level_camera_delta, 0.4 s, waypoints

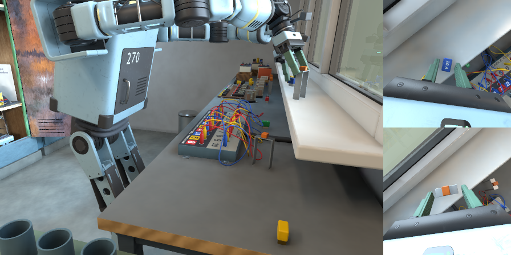R 344 86 849, 37 85 -37, -69 -1 -72, 68. L 412 145 1093, 17 92 -34, -91 1 -41, 37. Base. Camera 347, 1 32 95, 100 -2 0

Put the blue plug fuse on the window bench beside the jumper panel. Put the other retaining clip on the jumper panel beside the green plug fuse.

R504509497500500500500 L502506499500500500497 B500500500
